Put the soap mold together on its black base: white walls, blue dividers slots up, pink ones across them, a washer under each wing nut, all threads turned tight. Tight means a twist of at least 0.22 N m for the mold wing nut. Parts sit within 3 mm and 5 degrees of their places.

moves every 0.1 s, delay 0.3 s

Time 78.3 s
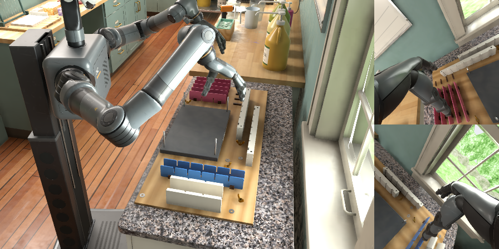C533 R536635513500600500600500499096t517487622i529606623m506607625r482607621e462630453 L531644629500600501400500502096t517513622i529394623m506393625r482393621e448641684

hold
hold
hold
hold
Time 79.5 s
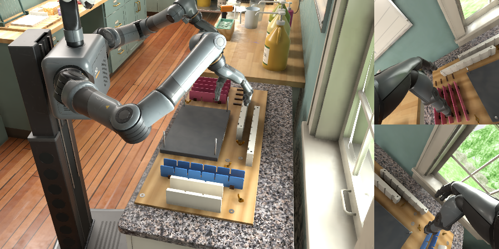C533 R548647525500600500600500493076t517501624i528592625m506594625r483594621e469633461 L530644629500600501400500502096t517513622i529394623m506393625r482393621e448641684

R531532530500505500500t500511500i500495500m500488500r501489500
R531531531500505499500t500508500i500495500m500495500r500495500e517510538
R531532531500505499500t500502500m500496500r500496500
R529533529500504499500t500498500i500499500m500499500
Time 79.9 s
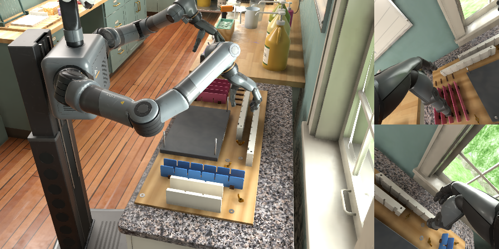C533 R561660538500600500599500486047t517515624i526577625m506579625r485579621e479636475 L530644629500600501400500501096t517513622i529394623m506393625r482393621e448641684

R524539523500503499500t500504499i500497500m500497500
R516544515500502499500t500502500i500499500m500499500
R508538506t500505499i500497499m500499499
R502528501501501499500t499500500i500501500m500501500
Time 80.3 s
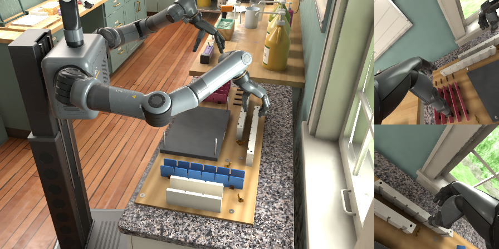C533 R574674551499600500598501479039t517518624i526574625m506574625r485573621e485639492 L530644629500600501400500501096t517513622i529394623m506393625r482393621e448641684

R499514500t500499500i500501500
R499505500
Rt500499500
hold
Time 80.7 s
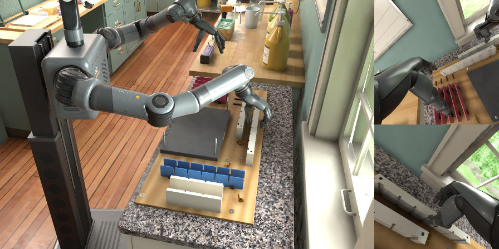C533 R577689554500600500597500478034t517522623i526572624m506573624r485573621e486644499 L530644629500600501400500502096t517513622i529394623m506393625r482393621e448641684

hold
hold
hold
Rm500499500
hold
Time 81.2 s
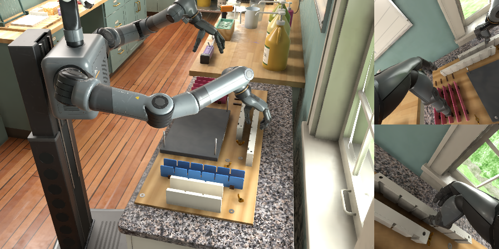C533 R577689554500600500597500478036t517520623i526573624m506574625r485573621e486645498 L530644629500600501400500502096t517513622i529394623m506393625r482393621e448641684

hold
R500505499
R499509499
R499513499
R500514500
R500516500e497511501
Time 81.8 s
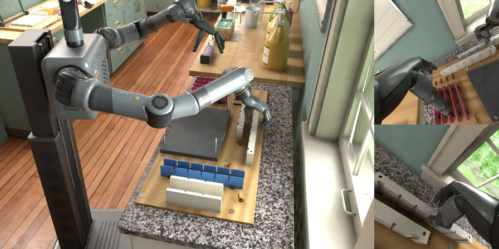C533 R577691553500600500597500477036t517520623i526573624m506573625r485573621e486645498 L530644629500600501400500502096t517513622i529394623m506393625r482393621e448641684

R500515499
R500512499
R500508500
hold
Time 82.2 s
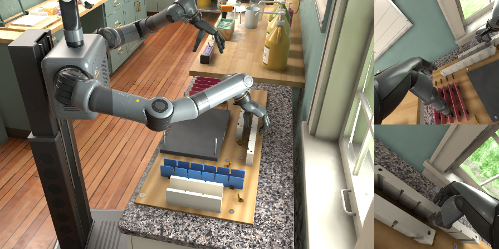C533 R577697553500600500597500478036t517520623i526573624m506573625r485573621e485648499 L530644629500600501400500502096t517513622i529394623m506393625r482393621e448641684

R499501500
hold
R500500500
hold
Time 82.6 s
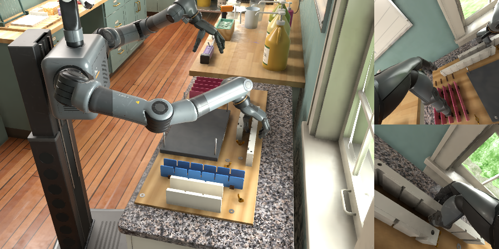C533 R577700553500600500597500477036t517520623i526573624m506573625r485573621e485650499 L530644629500600501400500502096t517513622i529394623m506393625r482393621e448641684

Rt500502500i500498500m500497500r500497500
Rt500505500i500496500m500495500r500495500
Rm500495500r500495500
Rt500504500i500496500m500495500r500495500
Rt500504500i500496500m500495500r500495500
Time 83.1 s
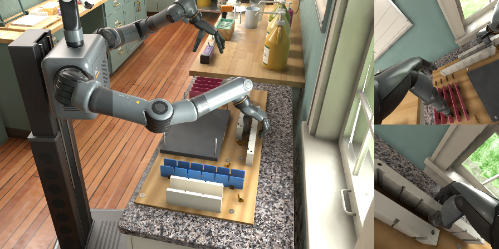C533 R577700553500600500597500477034t517521623i526572624m506571625r485571621e485650499 L530644629500600501400500502096t517513622i529394623m506393625r482393621e448641684

Rt500499500i500496500m500495500r500494500
Ri500496500m500495500r500494500
Ri500496500m500495500r501494500
Ri500496500m500500499r500500499
